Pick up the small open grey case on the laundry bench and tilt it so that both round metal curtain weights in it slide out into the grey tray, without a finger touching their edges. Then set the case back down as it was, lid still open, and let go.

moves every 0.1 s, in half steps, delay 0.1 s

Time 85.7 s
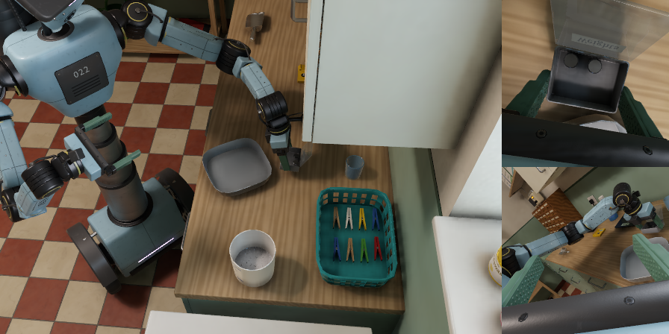C551 R410714451573507568561540431110e328768438 L514788488518598491491492401080e473745559

L471466492491480532500
L462468489491482532500
L456472488491482532500
L450474489491480532500
L446474488491480532500
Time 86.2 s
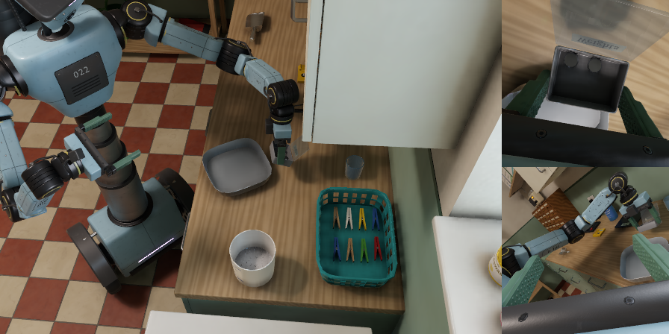C551 R410714451573507568561540431110e328768438 L505780485491598482513483402080e473745558

L444474488489482532500
L444476488489482532500e500508514
L444478488491480532500e499510518
L443478486491480532500
L441482486491480534500
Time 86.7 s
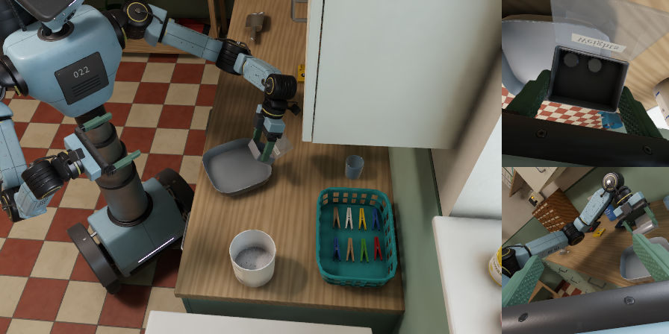C551 R410714451573507568561540431110e328768438 L489774482468589469536481409080e472749561

L441484486491482534500
L445488486491482532500
L448490488491480532500
L450490487491480532500
L454492489489482532500
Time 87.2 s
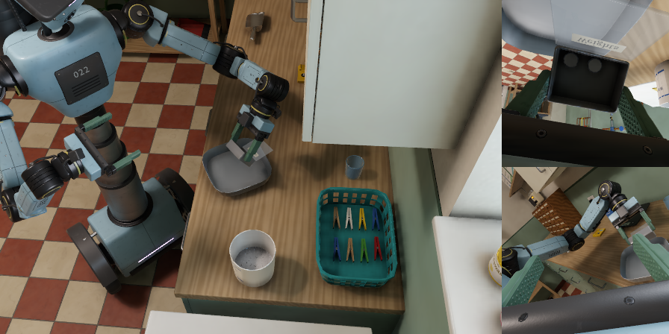C551 R410714451573507568561540431110e328768438 L474770478450573453557487419080e468757566

L460492490489482532500
L466492491491480532500
L472492490492482527500
L479496493493486523500
L487498496496492513500
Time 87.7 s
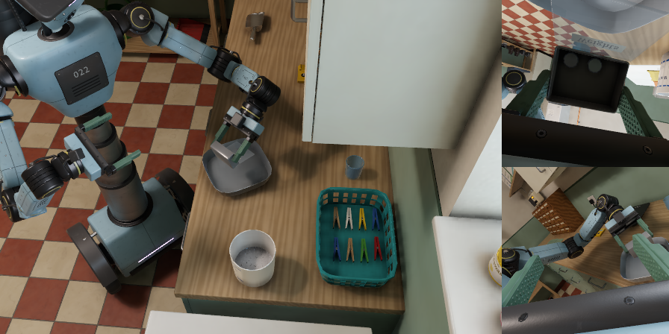C551 R410714451573507568561540431110e328768438 L464768475442553438572498431080e463765572

L496498499497498505500
L500500500
hold
hold
hold
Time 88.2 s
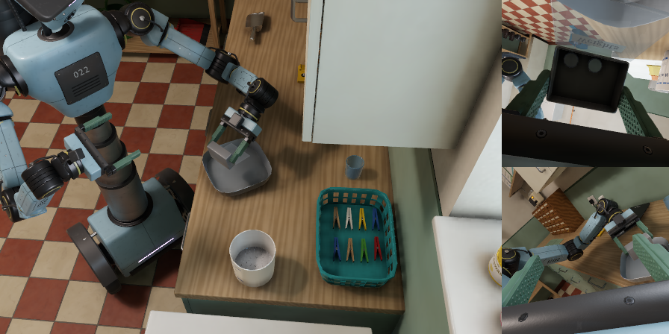C551 R410714451573507568561540431110e328768438 L463768475441550436574500432080e462766572

L500500500493500507500
L500500498484500514500
L500500498477500522500
L500498498473500524500
L500496498472500526500e466536491
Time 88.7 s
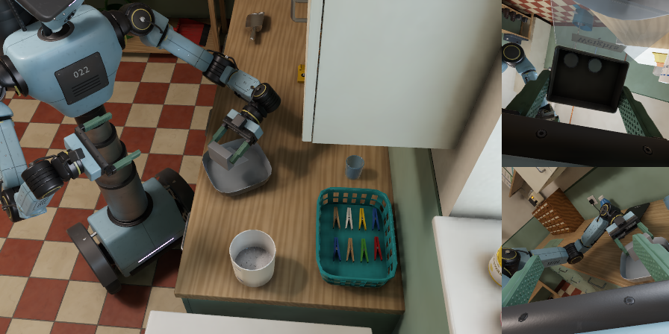C551 R410714451573507568561540431110e328768438 L463768475435531430574500432080e458771572

L500496498472500526500
L500496498475498524500
L500494500479498519500
L498494500482500515500
L500496500486500512500
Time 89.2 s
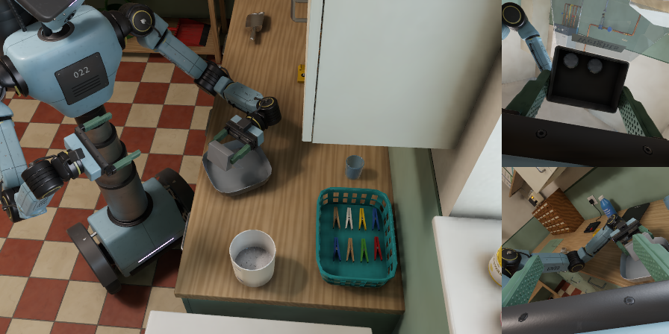C551 R410714451573507568561540431110e328768438 L463766474432501426574500432080e450778569

hold
L500500502498500502500
hold
hold
hold
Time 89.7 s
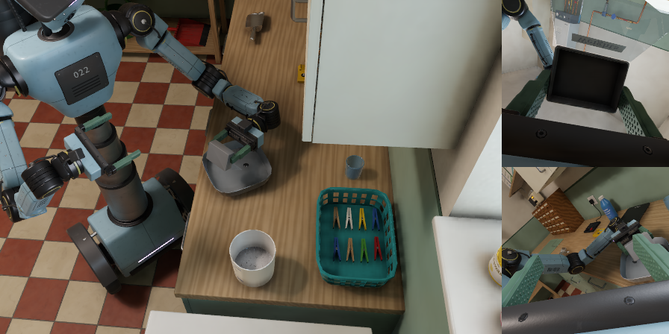C551 R410714451573507568561540431110e328768438 L463766475432497426574500432080e449779569

hold
hold
hold
hold
L500500500500500498500
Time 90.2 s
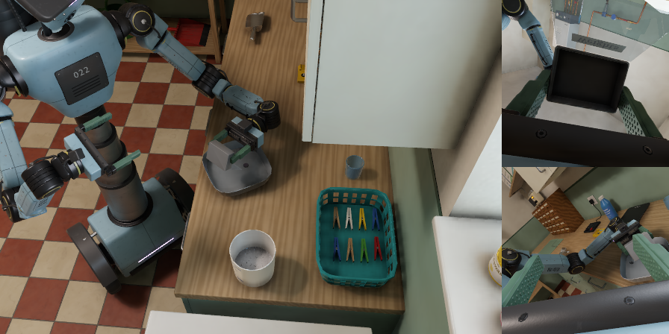C551 R410714451573507568561540431110e328768438 L463766475432497426574500432080e449779569

L502498500502504490500
L504498501505508479500
L510498502508512471500
L515502504507514467500
L521502507509514464500
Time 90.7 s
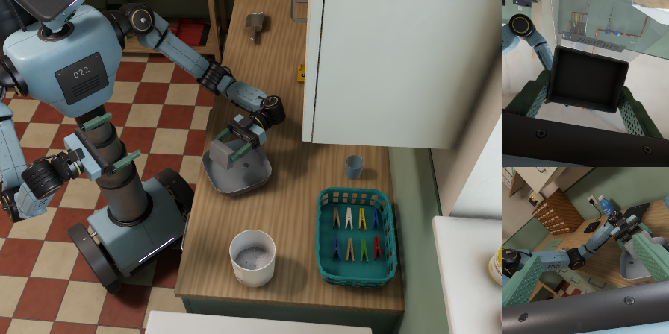C551 R410714451573507568561540431110e328768438 L465766475428514432567489426080e456773567

L524504509509512464500
L525504508509512464500
L529506508509514464500
L531506507509514464500
L534506509509514464500e521466481
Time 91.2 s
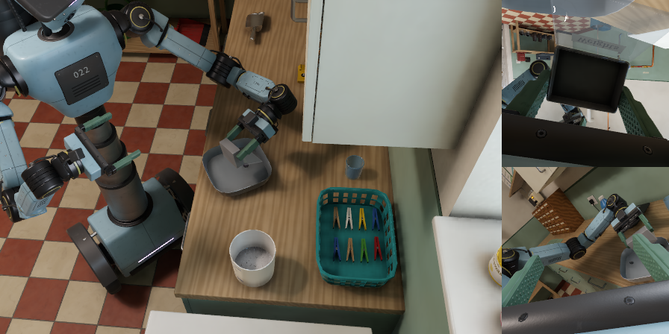C551 R410714451573507568561540431110e328768438 L472768477430544444551476417080e465762564

L536508511509514464500
L538508511509514464500
L540510510509512464500
L542512510507512465500e521460495
L544514510507514465500e522456499
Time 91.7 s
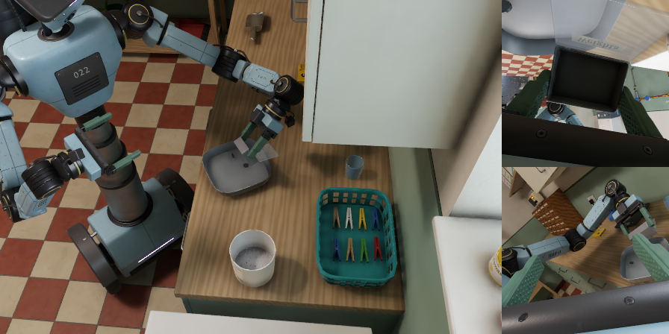C551 R410714451573507568561540431110e328768438 L483770480442569457531469410080e470752560

L544514512509514464500
L544518512509512464500
L544520512509512464500
L546522511509512464500
L546522509509514464500
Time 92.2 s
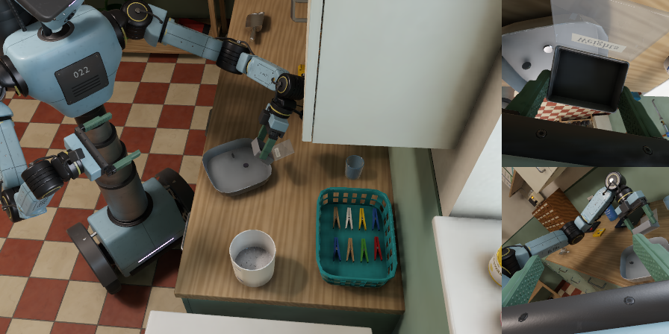C551 R410714451573507568561540431110e328768438 L496775484464588470509471405080e474745559

L544524510509514464500
L544526510509512464500
L544530510509512464500
L544530510509514464500
L542530510509514464500
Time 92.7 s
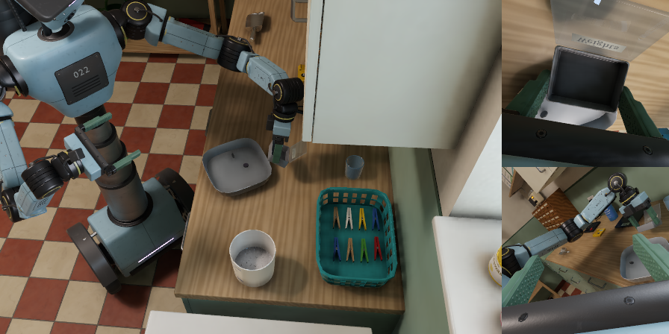C551 R410714451573507568561540431110e328768438 L508782486492598481487480403080e474743560

L540530510507512465500
L538530509507512465500
L538530509509512464500
L533530507509512466500
L527528506506510473500
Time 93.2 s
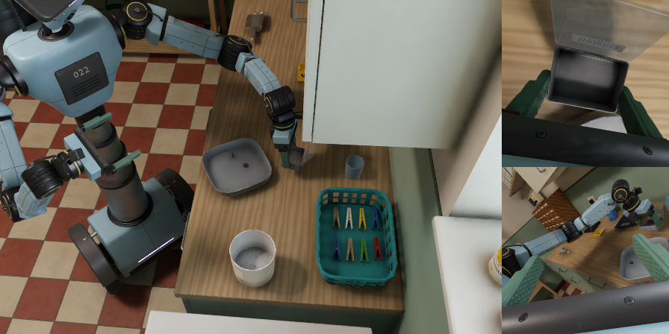C551 R410714451573507568561540431110e328768438 L518790489522597488471494404080e474744563

L523526505505508479500
L517526504504506485500
L508526501
L502524500500500498500
L500518500
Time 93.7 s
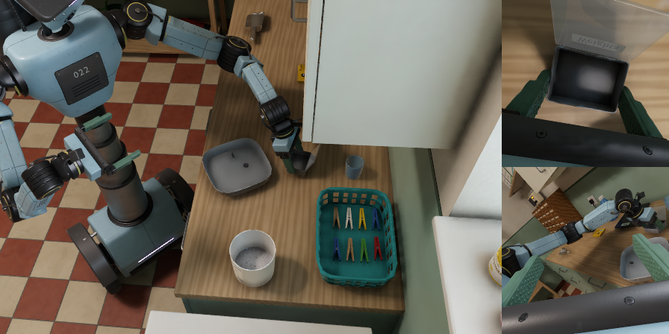C551 R410714451573507568561540431110e328768438 L521797489532594489466500406080e473747563

L500512500
L500506500
hold
hold
L500500500500500500521
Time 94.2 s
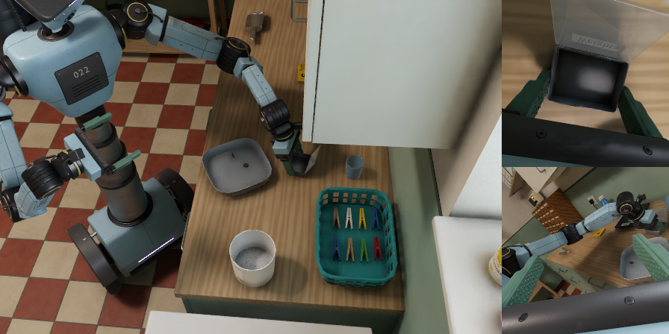C551 R410714451573507568561540431110e328768438 L521799489532594489467500406080e473747563

hold
hold
hold
L498498500
L494484503
L492464503
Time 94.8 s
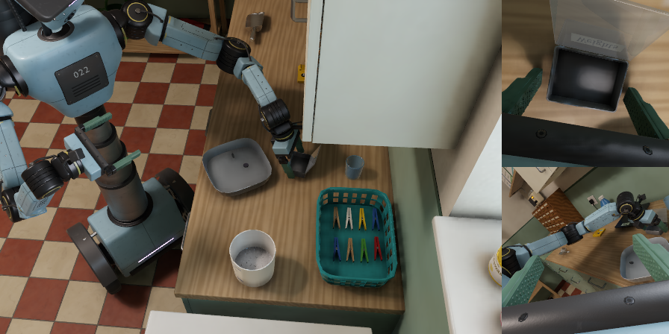C551 R410714451573507568561540431110e328768438 L521798489532594489467500406101e473747564

L494438503
L498420500500500500510
L506408497
L509406495
L508420497
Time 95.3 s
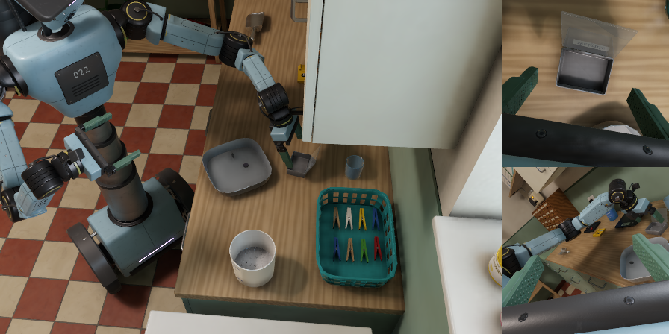C551 R410714451573507568561540431110e328768438 L521779489532594489467500406110e476739563

L502442498
L500470500500502500500
hold
L502500500
hold
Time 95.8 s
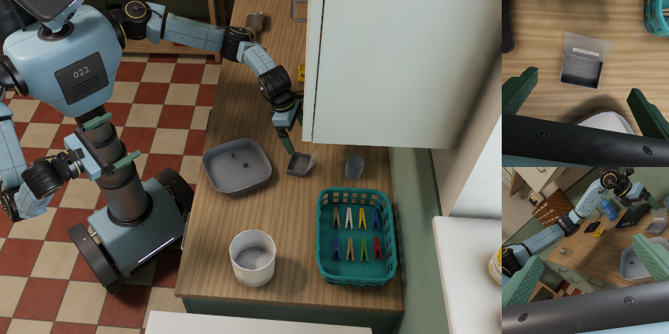C551 R410714451573507568561540431110e328768438 L522768489532594489466500406110e477736562

hold
hold
hold
hold
hold
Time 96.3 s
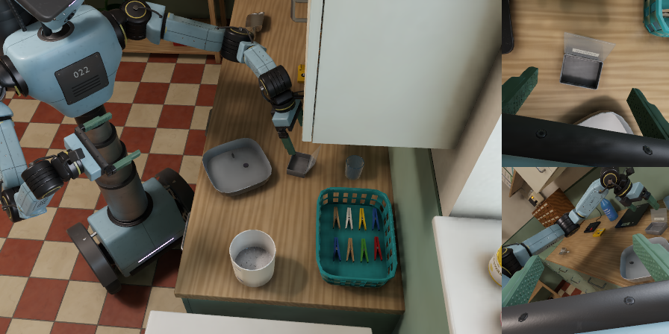C551 R410714451573507568561540431110e328768438 L522768489532594489466500406110e477736562

hold
hold
hold
hold
hold
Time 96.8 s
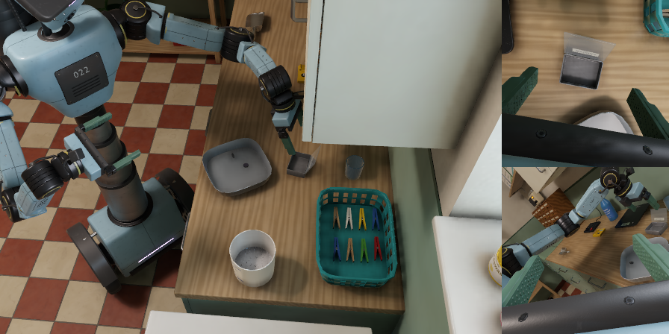C551 R410714451573507568561540431110e328768438 L522768489532594489466500406110e477736562

done
